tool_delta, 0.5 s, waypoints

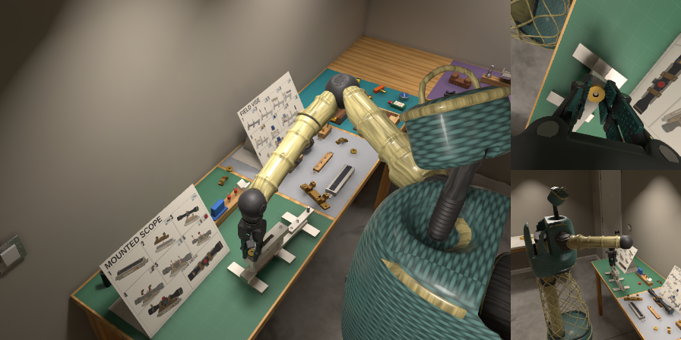R -1 1213 952, 0 100 0, -94 0 35, 24. Base. Camera 1347, 1 66 75, 100 -1 0

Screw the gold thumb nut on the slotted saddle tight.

R500500498500500485514 B500500500
